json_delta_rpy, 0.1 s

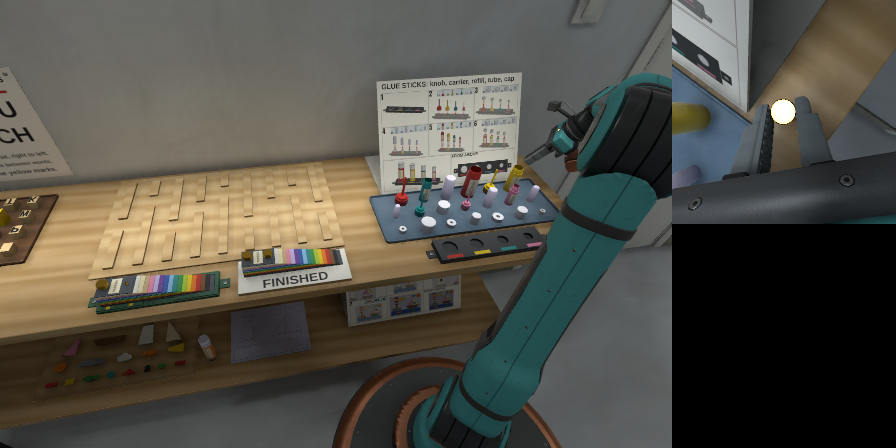R 609 -468 842, 37 34 -87, 67 -74 0, 20. Camera -89 344 1448, 67 -21 -71, -27 -96 2

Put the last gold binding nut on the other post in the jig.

{"arm": {"position": {"x": -17.5, "y": 3.7, "z": 17.9}, "rotation": {"roll": 0.0, "pitch": 0.0, "yaw": 1.8}, "grip": 0.13}}
